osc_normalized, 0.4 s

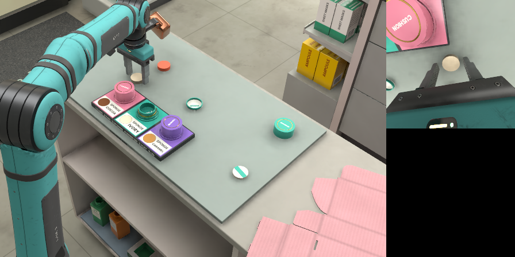R 666 270 33, 0 0 -100, 0 100 0, 59. Base. Camera -144 -603 1014, 55 44 -72, 64 -77 2

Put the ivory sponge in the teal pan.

[0.005, -0.001, -0.003, 0.000, 0.000, 0.000, 0.42, 0.000, 0.000, 0.000]
